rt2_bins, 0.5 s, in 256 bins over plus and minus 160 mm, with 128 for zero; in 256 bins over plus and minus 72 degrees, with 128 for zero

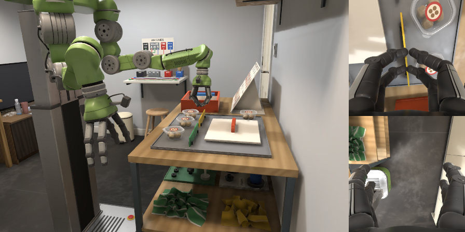R 417 -487 139, 18 0 -98, 3 -100 0, 126, tips 18 -74 147, 18 74 147, -18 74 147, -18 -74 147. L 562 191 103, -2 -14 -99, -99 12 0, 1, tips 18 11 144, 18 -6 143, -18 -7 143, -18 7 143. Base. Camera 747 -1057 412, -24 93 -28, 97 25 -3

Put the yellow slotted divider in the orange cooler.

0 128 128 128 128 128 128 0 128 128 128 128 128 128 128 128 128 128 128 128 130 118 126 128 128 138 226 128 131 130 128 121 131 128 122 131 128 134 131 128 128 128
